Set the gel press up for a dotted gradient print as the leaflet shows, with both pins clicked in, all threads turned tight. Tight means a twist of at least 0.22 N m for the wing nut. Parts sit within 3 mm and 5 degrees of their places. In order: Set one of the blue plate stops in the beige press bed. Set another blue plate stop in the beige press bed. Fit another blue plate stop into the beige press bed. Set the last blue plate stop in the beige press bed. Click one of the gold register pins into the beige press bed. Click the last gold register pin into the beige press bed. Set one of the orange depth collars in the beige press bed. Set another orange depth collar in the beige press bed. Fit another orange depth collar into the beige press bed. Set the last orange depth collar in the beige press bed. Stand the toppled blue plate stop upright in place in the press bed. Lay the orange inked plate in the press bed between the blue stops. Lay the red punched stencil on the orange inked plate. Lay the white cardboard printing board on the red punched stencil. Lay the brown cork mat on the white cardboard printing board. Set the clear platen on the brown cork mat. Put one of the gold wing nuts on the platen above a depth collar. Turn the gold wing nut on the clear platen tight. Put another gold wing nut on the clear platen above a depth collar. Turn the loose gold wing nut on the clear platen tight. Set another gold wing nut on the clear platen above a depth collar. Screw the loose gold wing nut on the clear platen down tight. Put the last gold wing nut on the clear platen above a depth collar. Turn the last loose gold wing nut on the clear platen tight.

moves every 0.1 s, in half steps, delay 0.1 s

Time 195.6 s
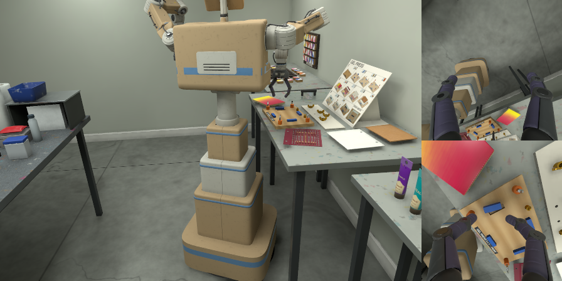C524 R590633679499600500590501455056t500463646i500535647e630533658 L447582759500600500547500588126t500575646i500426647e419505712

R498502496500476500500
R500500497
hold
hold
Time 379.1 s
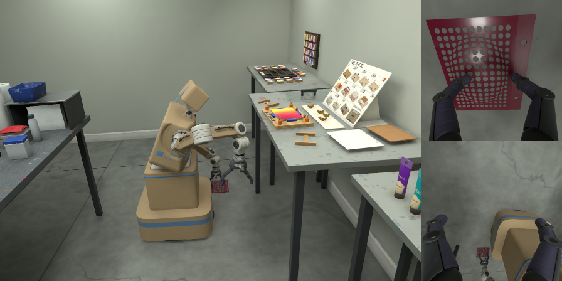C524 R517730604486599500402486488126t500413638i500587638e477649587 L491860813501600500400501500064t500540645i500459647e445754809

Lt500496500i500510498
Lt500528502i500469504
Lt500535502
Lt500534500
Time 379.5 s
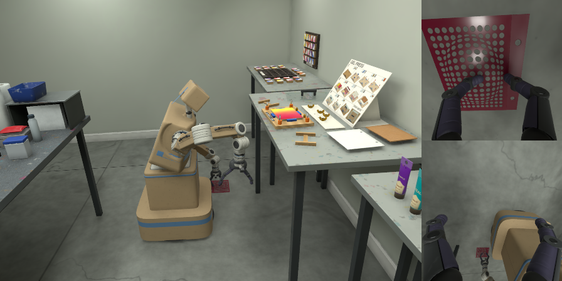C524 R517730604486599500402486488126t500413638i500587638e477649587 L491860813501600500400501500051t500537645i500469646e445754809

Lt500522498i500484500
L499502499t500499500i500488500
Lt500490501i500490500
Lt500487502
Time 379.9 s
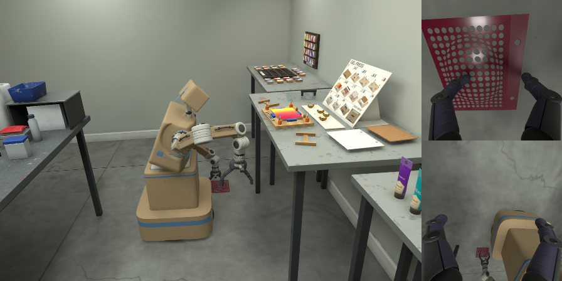C524 R517730604486599500402486488126t500413638i500587638e477649587 L491861813502600500400502500095t500561645i500449646e444754809

Lt500493501
L500492500500500500500t500507500i500487499
L500476500t500514500i500483499
L499468501i500489500
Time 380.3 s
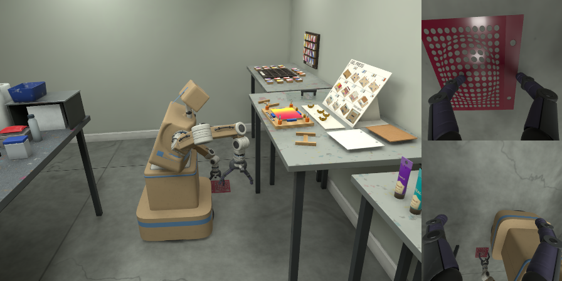C524 R517730604486599500402486488126t500413638i500587638e477649587 L491860813502600500400502500100t500556646i500439646e444754809

L499478501t500506500i500499501
Li500505501
Lt500498500
L499498499
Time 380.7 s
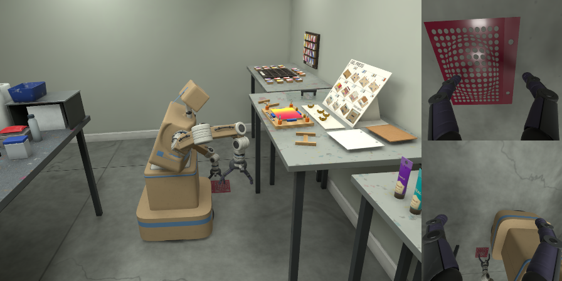C524 R517730604486599500402486488126t500413638i500587638e477649587 L491856813502600500400502500115t500566646i500434646e441753811

Lt500501500i500500499
Lt500509498i500491498
Lt500523491i500477492
Lt500531484i500468486
Lt500528482i500471484
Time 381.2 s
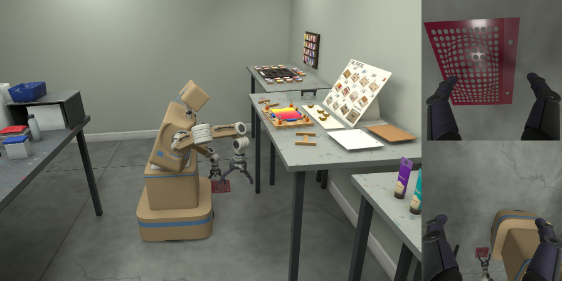C524 R517730604486599500402486488126t500413638i500587638e477649587 L491856813502600500400502500126t500579642i500422643e441753810

hold
Li500491493
hold
hold
hold
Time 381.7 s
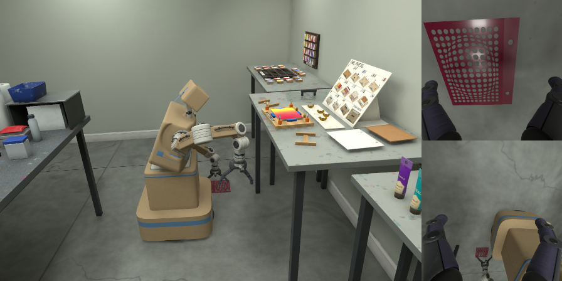C524 R517730604486599500402486488126t500413638i500587638e477649587 L491856813502600500400502500126t500602626i500399629e441753810

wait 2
L517500499500500503500t500488510i500513508
L534504499
L541504497500500503500t500488509i500513508
L534502499t500487509i500510507
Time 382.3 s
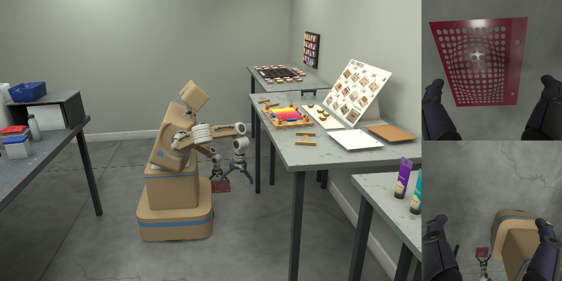C524 R517730604486599500402486488126t500413638i500587638e477649587 L495857813500600500400500500126t500592635i500409636e445754810

L520500499t500489508i500512508
Lt500490507i500512508
Lt500491505i500513506
Lt500491503i500513503
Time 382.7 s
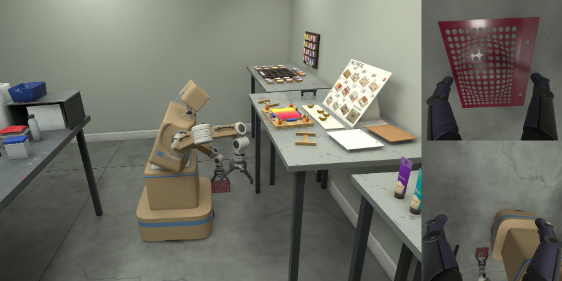C524 R517730604486599500402486488126t500413638i500587638e477649587 L498858813500600500400500500126t500579643i500421644e451754809

Lt500492502i500512502
Lt500494501i500507501
Lt500496500i500504500
hold
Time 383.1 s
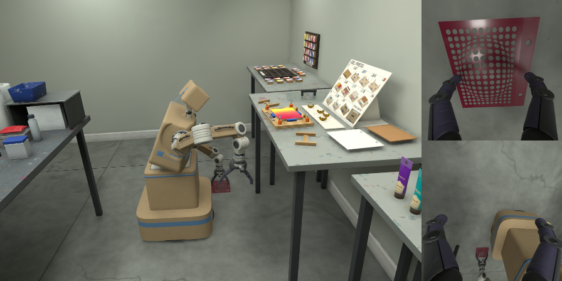C524 R517730604486599500402486488126t500413638i500587638e477649587 L498858813500600500400500500119t500570646i500434647e451754809

Lt500497500i500502500
hold
Lt500494502i500511502
Lt500498500i500501500
Lt500494501i500510502
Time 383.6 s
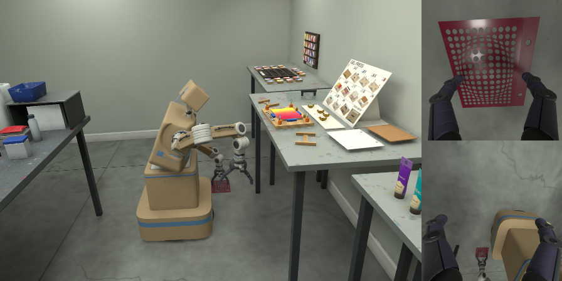C524 R517730604486599500402486488126t500413638i500587638e477649587 L498858813500600500400500500108t500564647i500440647e451754809

Lt500501499i500495499
hold
hold
hold
L500502500
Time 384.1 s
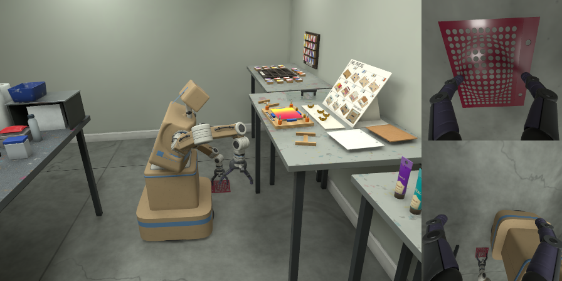C524 R517730604486599500402486488126t500413638i500587638e477649587 L498858813500600500400500500110t500564646i500437647e451754809

L500508500
L500510500500500497500
L500510500
hold
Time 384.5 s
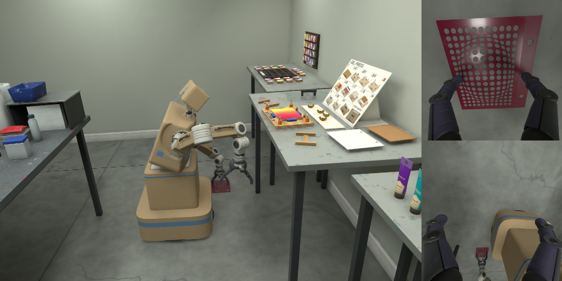C524 R517730604486599500402486488126t500413638i500587638e477649587 L499860813500600500400500500111t500564646i500436647e452754808

hold
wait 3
L499496499
hold
hold
